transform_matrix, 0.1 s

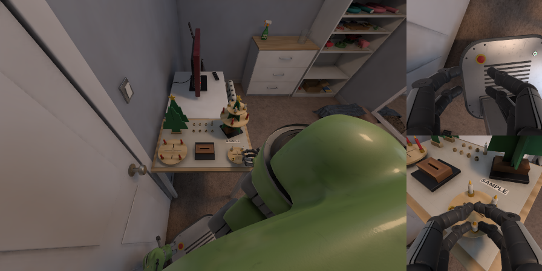R 309 -461 838, 79 12 -60, 15 -99 0, 0, tips 18 -7 146, 18 6 146, -18 12 147, -18 -12 147. L 154 173 480, 5 -8 -100, -11 -99 8, 39, tips 18 28 147, 18 -28 147, -18 -28 147, -18 28 147. Base. Head -31 53. Camera 94 -39 1573, 51 -31 -80, -52 -86 0
right matrix: 0.589 0.154 0.793 0.309 0.094 -0.988 0.122 -0.461 0.803 0.003 -0.597 0.838; gripper: 0.000; thumb: 0.018 -0.007 0.146; index: 0.018 0.006 0.146; middle: -0.018 0.012 0.147; ring: -0.018 -0.012 0.147
left matrix: 0.993 -0.112 0.047 0.154 -0.108 -0.991 -0.082 0.173 0.056 0.076 -0.996 0.480; gripper: 0.039; thumb: 0.018 0.028 0.147; index: 0.018 -0.028 0.147; middle: -0.018 -0.028 0.147; ring: -0.018 0.028 0.147
base: 0.000 0.000 0.000
head: -0.544 0.926

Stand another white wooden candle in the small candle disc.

right thumb: 0.018 -0.005 0.145; index: 0.018 0.003 0.144; middle: -0.018 0.005 0.145; ring: -0.018 -0.005 0.145
left gripper: 0.040
head: -0.542 0.926
